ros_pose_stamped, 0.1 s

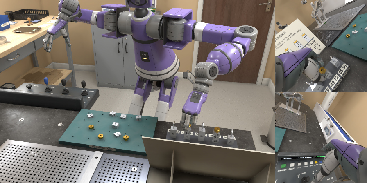R 350 -332 272, 0 0 -100, 95 -30 0, 96, tips 15 -12 123, 21 106 124, 4 106 125, -13 107 122. L 423 403 92, -1 0 -100, -100 3 1, 27, tips 15 -26 124, 24 -68 126, 6 -68 125, -10 -41 66. Camera 1225 640 695, -76 -44 -48, -50 87 -1
right_pose: {position: {x: 0.3501, y: -0.3322, z: 0.2724}, orientation: {x: 0.805, y: 0.593, z: 0.001, w: 0.001}}
right_gripper: {position: 0.0960}
right_thumb: {thumb_x: 0.0150, thumb_y: -0.0120, thumb_z: 0.1231}
right_index: {index_x: 0.0211, index_y: 0.1056, index_z: 0.1242}
right_middle: {middle_x: 0.0040, middle_y: 0.1063, middle_z: 0.1253}
right_ring: {ring_x: -0.0125, ring_y: 0.1067, ring_z: 0.1216}
left_pose: {position: {x: 0.4234, y: 0.4033, z: 0.0919}, orientation: {x: 0.696, y: -0.718, z: -0.003, w: 0.006}}
left_gripper: {position: 0.0272}
left_thumb: {thumb_x: 0.0149, thumb_y: -0.0259, thumb_z: 0.1243}
left_index: {index_x: 0.0236, index_y: -0.0682, index_z: 0.1256}
left_middle: {middle_x: 0.0058, middle_y: -0.0680, middle_z: 0.1250}
left_ring: {ring_x: -0.0099, ring_y: -0.0405, ring_z: 0.0658}

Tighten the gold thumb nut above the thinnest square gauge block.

right_pose: {position: {x: 0.3504, y: -0.3324, z: 0.2723}, orientation: {x: 0.805, y: 0.593, z: 0.002, w: 0.001}}
left_pose: {position: {x: 0.4245, y: 0.4035, z: 0.0919}, orientation: {x: 0.813, y: -0.583, z: 0.000, w: 0.002}}
left_gripper: {position: 0.0276}
left_thumb: {thumb_x: 0.0150, thumb_y: -0.0255, thumb_z: 0.1243}
left_index: {index_x: 0.0236, index_y: -0.0681, index_z: 0.1256}
left_middle: {middle_x: 0.0058, middle_y: -0.0681, middle_z: 0.1250}
left_ring: {ring_x: -0.0099, ring_y: -0.0405, ring_z: 0.0659}
